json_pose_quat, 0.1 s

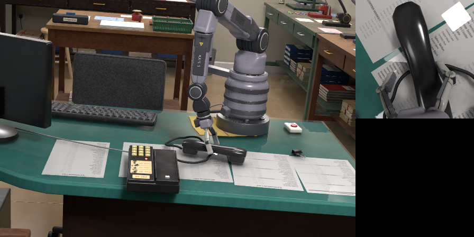R 332 115 795, -15 34 -93, 91 41 0, 77. Camera 1833 1189 1474, -73 -61 -30, -65 75 8
{"arm": {"position": [0.332, 0.115, 0.795], "rotation": [0.159, -0.535, -0.823, -0.102], "gripper": 0.077}}

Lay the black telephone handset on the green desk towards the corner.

{"arm": {"position": [0.332, 0.115, 0.796], "gripper": 0.082}}
